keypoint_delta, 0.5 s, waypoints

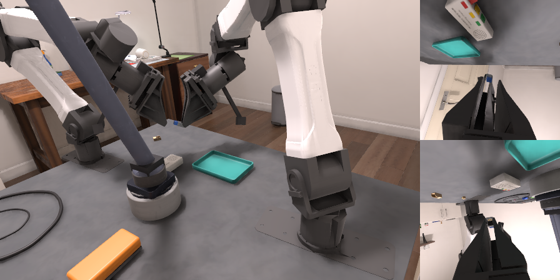R -82 249 622, -83 48 -26, 31 1 -95, 11. L -140 230 603, 70 68 22, -30 1 95, 28. Camera 340, -4 44 90, 100 9 0

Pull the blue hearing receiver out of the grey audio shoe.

R500500500501500496499500504 L522505507503499495499500503
